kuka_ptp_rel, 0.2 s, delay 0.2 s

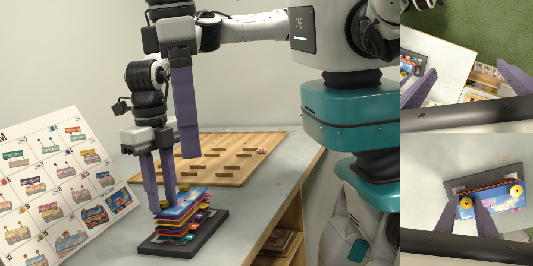R joints 94 -16 -108 51 -74 78 116, 485 119 92, 0 0 -100, -78 -63 0, 33. L joints -24 124 29 97 121 -87 22, 426 397 290, 0 0 -100, 0 100 0, 128. Torso joints 349. Base. Camera 447 1102 462, -5 -97 -23, -99 8 -11

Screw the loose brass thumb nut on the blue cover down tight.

R: PTP_REL {A1 -0.18, A2 0.32, A3 1.02, A4 0.59, A5 -1.38, A6 0.43, A7 -17.66}
